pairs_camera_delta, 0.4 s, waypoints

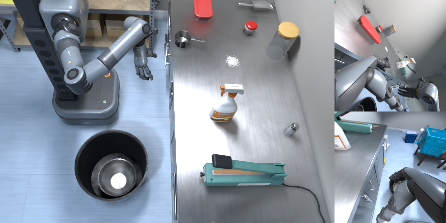R -74 -215 1406, 42 30 86, -23 95 -21, 96, tips 17 -12 122, 29 105 124, 6 106 125, -18 106 121. L -105 -588 1494, -14 81 -57, -91 -32 -24, 96, tips 17 13 122, 29 -106 123, 6 -107 125, -18 -107 121. Camera 2116, 7 -45 -89

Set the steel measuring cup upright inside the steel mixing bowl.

R: position x=+51 y=-102 z=-38 rotation rx=-1.8 ry=-10.3 rz=-18.1 thumb thumb_x=+0 thumb_y=+0 thumb_z=+0 index index_x=+0 index_y=+0 index_z=+0 middle middle_x=+0 middle_y=+0 middle_z=+0 ring ring_x=+0 ring_y=+0 ring_z=+0 | L: position x=+0 y=+0 z=+0
